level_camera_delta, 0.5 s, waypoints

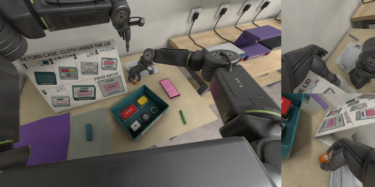R -40 503 426, 0 100 -1, -100 0 -10, 24, tips 13 14 105, 13 65 105, 6 36 63, -8 34 56, -18 33 50. L -64 283 481, 0 100 0, 3 0 -100, 81, tips 13 10 103, 18 -89 104, 3 -90 105, -11 -90 102, -24 -88 86. Base. Camera 1348, 0 84 54, 100 0 0

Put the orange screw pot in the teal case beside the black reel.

R500500500500500500487t500509500i500490500m500500500r500500500l500500500 B500500500
